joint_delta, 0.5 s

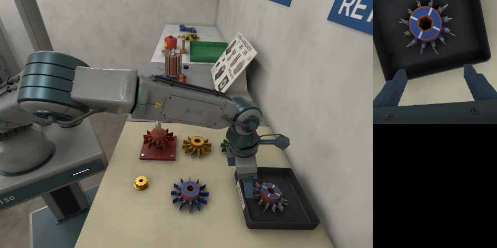R joints -24 58 49 69 -50 56 27, 522 529 88, 18 22 -96, 75 -66 -1, 80. Torso joints 479. Base. Camera 717 172 551, -66 45 -60, 54 84 4

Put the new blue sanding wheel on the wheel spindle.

R597415536698554540541500 B500500500
